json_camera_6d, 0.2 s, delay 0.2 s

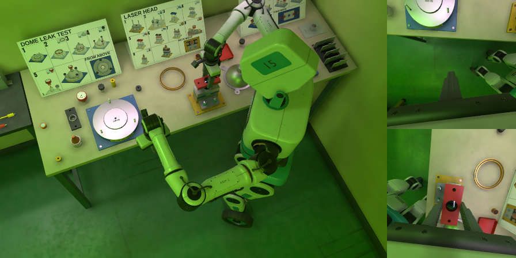R 68 -233 1766, -5 42 90, -38 -85 37, 50. L -164 88 1561, -5 42 91, 83 -48 27, 0. Base. Camera 2506, 5 -42 -91
{"right": {"position": [0.068, -0.233, 1.766], "rotation": [-0.924, 0.322, -0.204, -0.378, -0.847, 0.374], "gripper": 0.050}, "left": {"position": [-0.164, 0.088, 1.561], "rotation": [-0.551, -0.768, 0.325, 0.833, -0.484, 0.268], "gripper": 0.000}, "base": [0.000, 0.000, 0.000]}

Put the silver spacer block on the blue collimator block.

{"right": {"position": [0.067, -0.230, 1.772], "rotation": [-0.924, 0.322, -0.205, -0.378, -0.847, 0.373], "gripper": 0.037}, "left": {"position": [-0.164, 0.089, 1.561], "rotation": [-0.551, -0.768, 0.326, 0.833, -0.484, 0.269], "gripper": 0.000}, "base": [0.000, 0.000, 0.000]}
